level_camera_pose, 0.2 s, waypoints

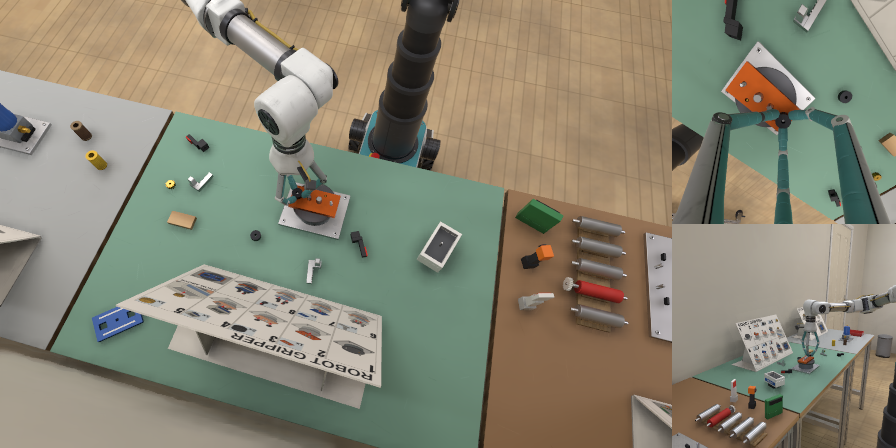R -70 798 411, 0 100 -1, -100 0 3, 18, tips 0 -15 199, 10 8 199, -17 8 200. Base. Camera 875, 2 92 39, 100 -2 0
R482699353500600499400500503018t500500500i500500500m500500500 B500500500

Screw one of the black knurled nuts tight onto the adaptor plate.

R482700354501600500411500546003t500509497i485498496m518486492
